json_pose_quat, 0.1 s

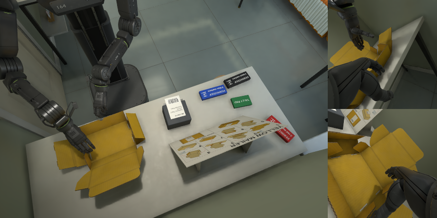R 566 -182 873, -8 -2 -100, 93 35 -8, 81, tips 12 -23 96, 17 102 96, 3 102 97, -11 102 95, -23 97 79. L 421 -94 796, 18 -10 -98, -85 48 -20, 50, tips 13 -8 104, 20 -71 105, 6 -71 105, -8 -34 56, -18 -33 50. Base. Camera 899 61 1740, -36 14 -92, 37 93 0
{"right": {"position": [0.566, -0.182, 0.873], "rotation": [0.026, -0.571, -0.820, 0.031], "gripper": 0.081, "thumb": [0.012, -0.023, 0.096], "index": [0.017, 0.102, 0.096], "middle": [0.003, 0.102, 0.097], "ring": [-0.011, 0.102, 0.095], "little": [-0.023, 0.097, 0.079]}, "left": {"position": [0.421, -0.094, 0.796], "rotation": [0.053, -0.502, 0.859, -0.088], "gripper": 0.050, "thumb": [0.013, -0.008, 0.104], "index": [0.020, -0.071, 0.105], "middle": [0.006, -0.071, 0.105], "ring": [-0.008, -0.034, 0.056], "little": [-0.018, -0.033, 0.050]}, "base": [0.000, 0.000, 0.000]}

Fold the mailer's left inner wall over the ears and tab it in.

{"right": {"position": [0.579, -0.180, 0.872], "rotation": [0.036, -0.649, -0.760, 0.035], "thumb": [0.013, -0.026, 0.094], "index": [0.017, 0.104, 0.095], "middle": [0.003, 0.105, 0.095], "ring": [-0.011, 0.105, 0.092], "little": [-0.024, 0.101, 0.074]}, "left": {"gripper": 0.051}}
